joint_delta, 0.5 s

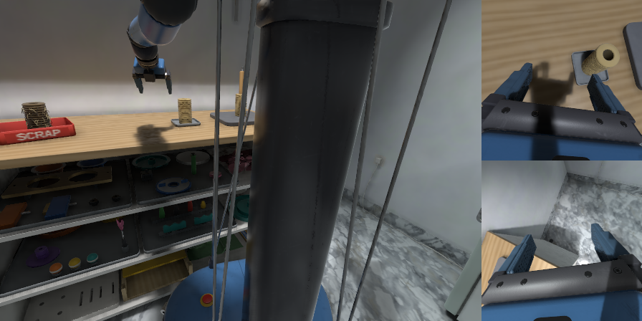R joints 33 1 113 0 -75 -165, 488 -485 1039, 52 -35 -78, -70 -70 -16, 94. L joints 16 -10 101 17 -53 153, 503 282 912, 65 -6 -76, -9 -100 0, 94. Torso joints 816. Base. Camera -455 203 996, 89 -25 -37, -25 -97 4

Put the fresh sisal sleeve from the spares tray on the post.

L381544425526533472500 B500500500
